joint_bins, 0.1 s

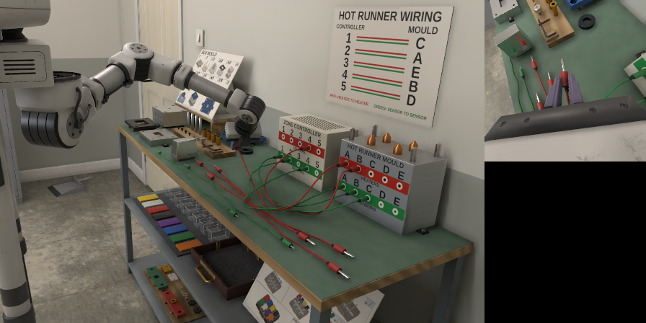R joints -47 109 111 97 111 93 -124, 811 181 102, 18 69 -70, 97 -26 0, 14. Torso joints 633. Base. Camera 147 -995 505, 48 82 -32, 87 -50 3

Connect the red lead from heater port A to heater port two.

121 128 120 137 134 125 139 1 128 128 128 128
